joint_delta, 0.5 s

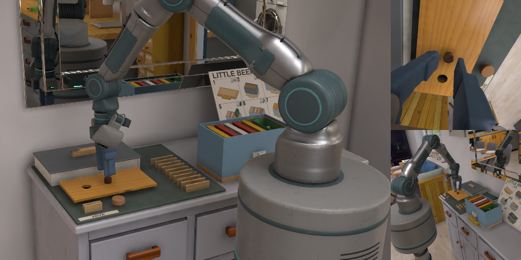R joints -28 53 91 3 41 -64, 537 285 72, -9 -1 -100, -100 -1 9, 32. Torso joints 306. Base. Camera -911 869 748, 81 -48 -33, -50 -86 3

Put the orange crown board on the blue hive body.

R502532490502477495500 B500500500
